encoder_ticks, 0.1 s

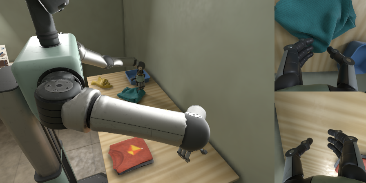R joints 82 32 -114 79 -55 -8 -61, 597 -220 124, 14 -1 -99, -93 -34 -13, 42, tips 0 -31 145, 23 29 147, 0 29 147, -23 28 147. L joints 44 33 -6 31 -51 -66 -52, 597 556 87, -1 16 -99, -13 98 16, 38, tips 0 28 145, 23 -27 147, 0 -27 146, -23 -27 146. Torso joints 915. Base. Camera 151 -612 897, 28 77 -57, 94 -34 0
2977,2409,750,2952,1418,1952,1350,42,0,-31,145,23,29,147,0,29,147,-23,28,147,2543,2418,1983,2399,1469,1295,1454,38,0,28,145,23,-27,147,0,-27,146,-23,-27,146,915,0,0,2048

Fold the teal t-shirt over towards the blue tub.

2977,2409,750,2951,1418,1953,1350,42,0,-30,145,23,29,147,0,28,147,-23,29,147,2528,2420,2035,2456,1368,1252,1530,42,0,30,145,23,-29,147,0,-29,146,-23,-29,146,915,0,0,2048
